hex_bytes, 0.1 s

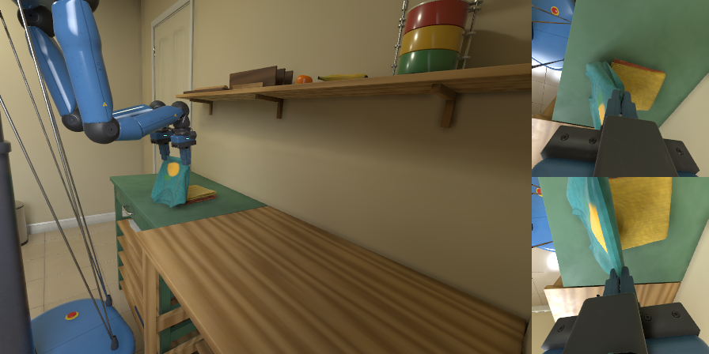R -340 190 1093, 9 99 13, 56 -16 81, 7. L -466 190 1181, 9 99 14, 56 -16 81, 7. Base. Camera 397, 2 21 98, 100 -8 0

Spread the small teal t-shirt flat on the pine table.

7F984B8118257F6801F12805849813800800800F1B800800800
